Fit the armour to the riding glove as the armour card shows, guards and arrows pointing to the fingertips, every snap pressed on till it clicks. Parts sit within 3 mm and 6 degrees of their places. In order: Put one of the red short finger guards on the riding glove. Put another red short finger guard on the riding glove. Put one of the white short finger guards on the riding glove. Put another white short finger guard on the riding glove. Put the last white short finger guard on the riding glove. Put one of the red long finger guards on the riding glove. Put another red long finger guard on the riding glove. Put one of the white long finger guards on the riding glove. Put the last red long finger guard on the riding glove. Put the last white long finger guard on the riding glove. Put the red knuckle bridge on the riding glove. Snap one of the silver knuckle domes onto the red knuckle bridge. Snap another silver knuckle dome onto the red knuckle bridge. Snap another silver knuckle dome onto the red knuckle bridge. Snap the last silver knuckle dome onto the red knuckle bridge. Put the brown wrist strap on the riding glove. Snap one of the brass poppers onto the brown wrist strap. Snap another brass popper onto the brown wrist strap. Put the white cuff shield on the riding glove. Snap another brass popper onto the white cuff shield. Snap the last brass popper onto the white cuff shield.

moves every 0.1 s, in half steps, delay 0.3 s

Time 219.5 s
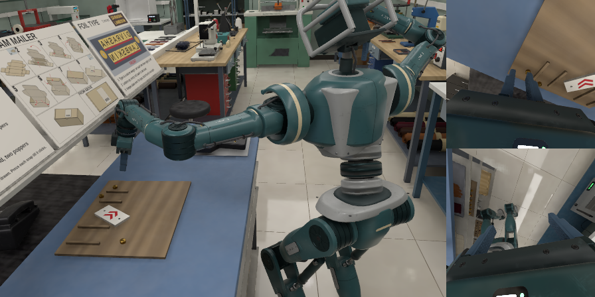C526 R628586615499600500590500543110e692567596 L405647522475597504508506401022e466597462

L494524498496514505500
L497514501497506501500
hold
hold
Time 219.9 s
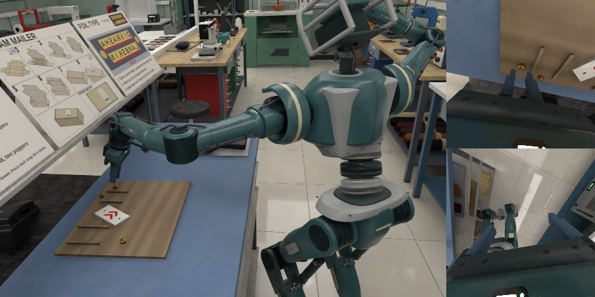C526 R628586615499600500590500543110e692567596 L399654517470595505486500401022e468599460

L502500501
hold
hold
hold
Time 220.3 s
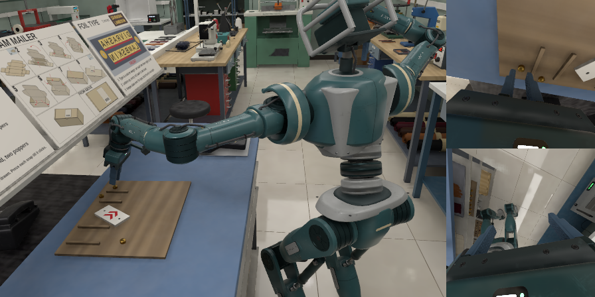C526 R628586615499600500590500543110e692567596 L399655517470595504485500401022e467599460

L498506499500496500500
L498512499500492500500
L496518501500492500500
L493522502
L493520502
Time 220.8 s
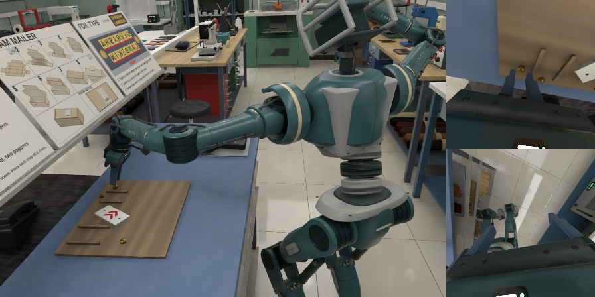C526 R628586615499600500590500543110e692567596 L399656517470595504487500401022e467599460

L496514501
L498508499
L498504499
hold
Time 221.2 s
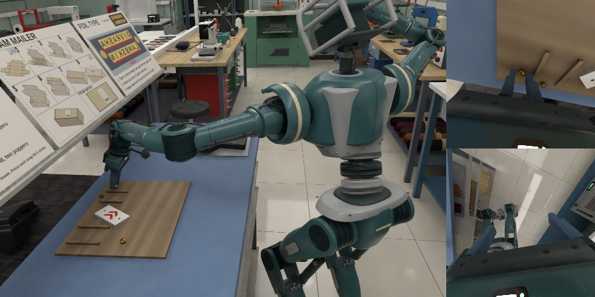C526 R628586615499600500590500543110e692567596 L398660518470595503490500401022e466599462

hold
L500502500500500500485
hold
hold
hold
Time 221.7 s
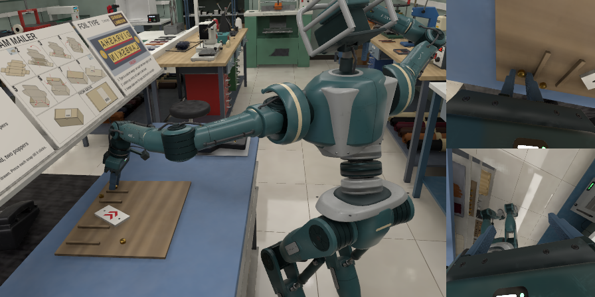C526 R628586615499600500590500543110e692566596 L398661518470595503490500401022e466598462

hold
hold
L500486500
L502470501
L512446510501492498500
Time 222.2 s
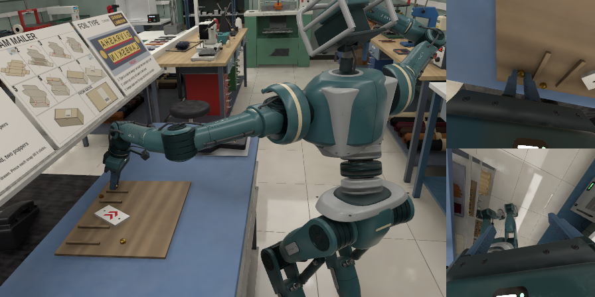C526 R628586615499600500590500543110e692567596 L398661518470595503490500401015e466598462

L529432520501484498500
L554444542501474496500
L574468559501468496500
L593486578499466496500
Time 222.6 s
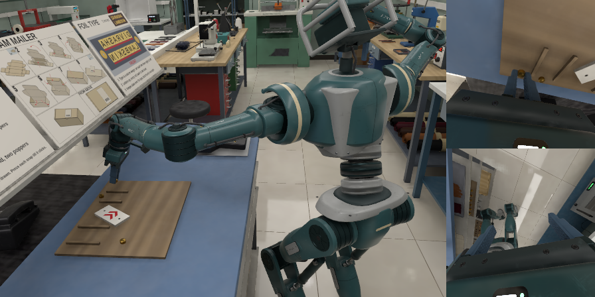C526 R628586615499600500590500543110e692567596 L399653519470595502493500400015e467598462

L603494585499466496500
L610494590501466496500
L609492587501466496500
Re501500498 L609494587501466496500e476478576
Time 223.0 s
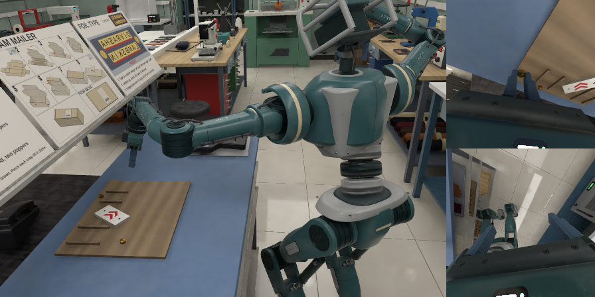C526 R628586615499600501590500543110e692566596 L416647532473596496516501401015e465597465

L611498588501466498500
L609496587500464500500
L611500588499464497500
L608500589499466497500
